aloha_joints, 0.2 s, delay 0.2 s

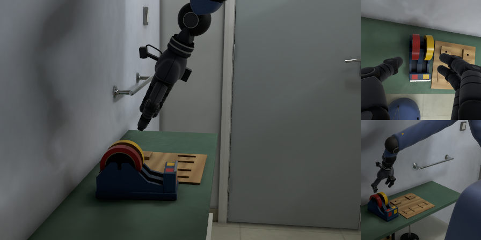R joints 127 3 -123 100 -58 4 -101, 835 114 1000, 46 -2 -89, 23 -96 14, 79, tips 0 -52 177, 15 50 178, -15 50 178. Torso joints 586. Base. Camera 411 1140 1236, 30 -93 -22, -95 -31 1
[2.213, 0.057, -2.147, 1.740, -1.012, 0.074, -1.760, 0.52, 0.000, -0.052, 0.177, 0.015, 0.050, 0.178, -0.015, 0.050, 0.178, 0.586, 0.000, 0.000, 0.000]

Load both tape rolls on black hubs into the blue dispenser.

[2.215, 0.056, -2.146, 1.740, -1.013, 0.075, -1.759, 0.53, 0.000, -0.052, 0.177, 0.015, 0.051, 0.178, -0.015, 0.051, 0.178, 0.586, 0.000, 0.000, 0.000]
